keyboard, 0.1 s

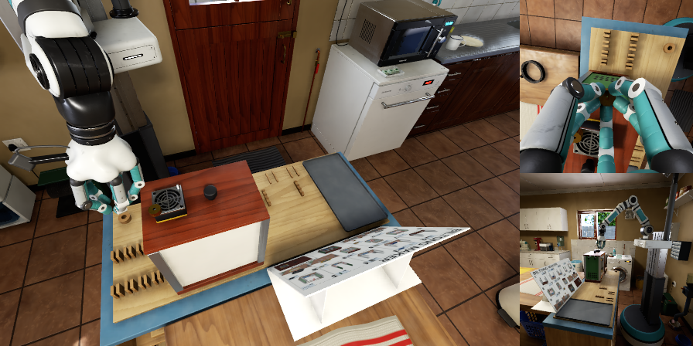R -264 414 269, -12 98 -18, 44 22 87, 18, tips 0 -16 147, 17 -5 147, 10 14 147, -10 14 147, -14 -5 146. Base. Camera 757, 3 76 65, 100 -4 0

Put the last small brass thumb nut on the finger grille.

> d17 r10 w8 i1 q7 j1 x15
